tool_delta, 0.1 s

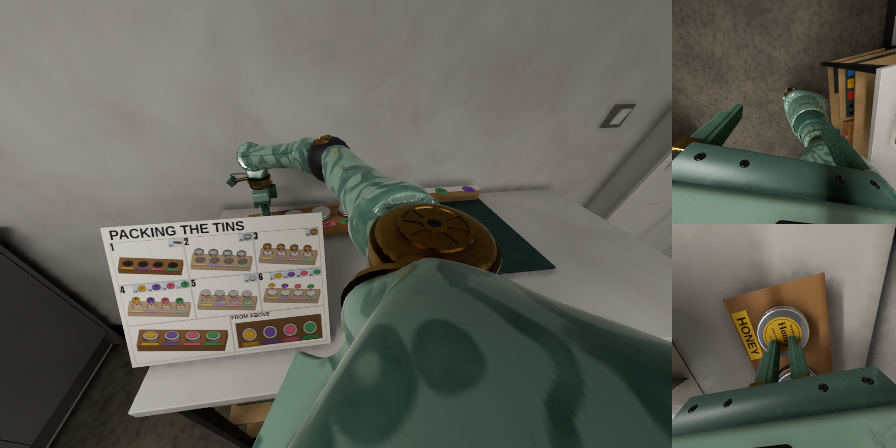R -236 464 614, -1 100 0, -22 0 98, 14. L -393 209 -271, 0 100 0, 34 0 94, 110. Base. Head -70 39. Camera 538, 0 63 78, 100 0 0

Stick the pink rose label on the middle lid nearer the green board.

R501500502500500500499 L501500501 B500500500 E501500
